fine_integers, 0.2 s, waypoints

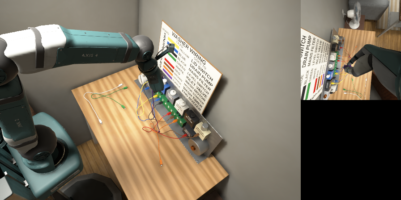R 542 -77 540, 66 39 -64, -32 -63 -71, 0, tips 15 35 124, 16 55 126, 7 44 63. Base. Camera 110 -425 1134, 44 40 -80, 73 -68 7
54158,-7725,53965,-22559,7641,-7311,12,1517,3484,12415,1620,5542,12572,669,4450,6302,0,0,0

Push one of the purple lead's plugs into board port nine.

54306,-7749,54557,-22561,7646,-7307,0,1786,5917,11466,2105,2974,11353,663,4452,6293,-5,0,-2
